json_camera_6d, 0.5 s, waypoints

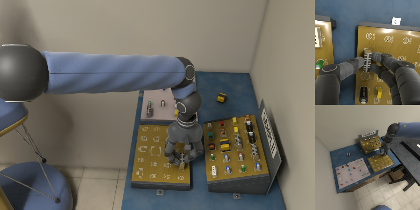R 86 185 1099, -2 74 67, -100 -3 1, 13, tips 0 -19 177, 15 17 178, -15 16 178. Base. Camera 928, 0 -74 -67
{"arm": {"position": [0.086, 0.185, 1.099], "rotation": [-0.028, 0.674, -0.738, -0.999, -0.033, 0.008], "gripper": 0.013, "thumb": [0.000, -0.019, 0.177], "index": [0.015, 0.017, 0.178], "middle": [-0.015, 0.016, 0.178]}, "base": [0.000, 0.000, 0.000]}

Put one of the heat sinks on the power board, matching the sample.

{"arm": {"position": [0.086, 0.188, 1.102], "rotation": [-0.028, 0.674, -0.738, -0.999, -0.033, 0.008], "gripper": 0.000, "thumb": [0.000, -0.016, 0.176], "index": [0.015, 0.015, 0.177], "middle": [-0.015, 0.012, 0.177]}, "base": [0.000, 0.000, 0.000]}
